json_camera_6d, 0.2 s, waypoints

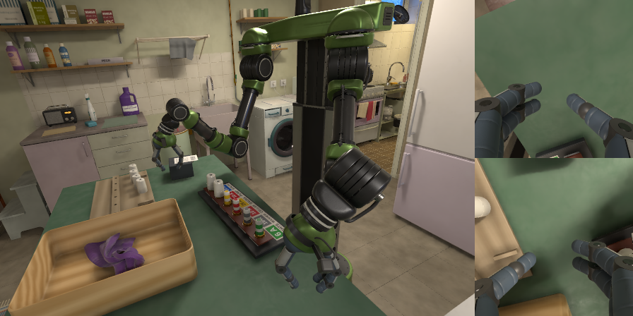R -274 34 1010, 10 92 38, 97 -17 16, 43, tips 0 -30 145, 12 29 146, -12 29 146. L 136 242 484, 7 92 38, -100 6 5, 30, tips 0 24 145, 12 -23 147, -12 -23 147. Base. Camera 529, -7 -92 -38
{"right": {"position": [-0.274, 0.034, 1.010], "rotation": [-0.210, -0.352, 0.912, 0.973, -0.171, 0.157], "gripper": 0.043, "thumb": [0.000, -0.030, 0.145], "index": [0.012, 0.029, 0.146], "middle": [-0.012, 0.029, 0.146]}, "left": {"position": [0.136, 0.242, 0.484], "rotation": [-0.021, 0.382, -0.924, -0.997, 0.058, 0.047], "gripper": 0.030, "thumb": [0.000, 0.024, 0.145], "index": [0.012, -0.023, 0.147], "middle": [-0.012, -0.023, 0.147]}, "base": [0.000, 0.000, 0.000]}

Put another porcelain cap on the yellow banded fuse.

{"right": {"position": [-0.337, 0.040, 1.026], "rotation": [-0.198, -0.357, 0.913, 0.976, -0.157, 0.150], "gripper": 0.043, "thumb": [0.000, -0.030, 0.145], "index": [0.012, 0.029, 0.146], "middle": [-0.012, 0.029, 0.146]}, "left": {"position": [0.136, 0.242, 0.484], "rotation": [-0.021, 0.381, -0.924, -0.997, 0.060, 0.048], "gripper": 0.030, "thumb": [0.000, 0.024, 0.146], "index": [0.012, -0.023, 0.147], "middle": [-0.012, -0.023, 0.147]}, "base": [0.000, 0.000, 0.000]}
